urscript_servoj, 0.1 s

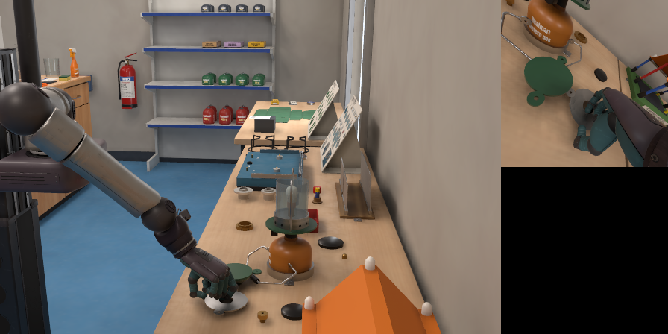R joints 73 80 46 106 31 -24 -96, 492 -203 5, 0 0 -100, 100 -8 0, 15, tips 17 25 107, 17 67 108, 6 44 66, -9 41 59, -21 40 54. Torso joints 764. Base. Camera 679 -1325 632, -9 96 -27, 100 9 0
servoj([1.2739, 1.3971, 0.8026, 1.8468, 0.5374, -0.4143, -1.6816])
rq_move(214)
set_thumb([0.017, 0.025, 0.107])
set_index([0.017, 0.067, 0.108])
set_middle([0.006, 0.044, 0.066])
set_ring([-0.009, 0.041, 0.059])
set_little([-0.021, 0.040, 0.054])
set_torso([0.764])
set_base([0.000, 0.000, 0.0000])

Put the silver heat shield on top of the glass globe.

servoj([1.2791, 1.3487, 0.7913, 1.8421, 0.5745, -0.3679, -1.6922])
rq_move(254)
set_thumb([0.017, 0.028, 0.105])
set_index([0.019, 0.062, 0.106])
set_middle([0.006, 0.045, 0.065])
set_ring([-0.010, 0.042, 0.058])
set_little([-0.021, 0.040, 0.053])
set_base([0.000, 0.000, -0.0004])
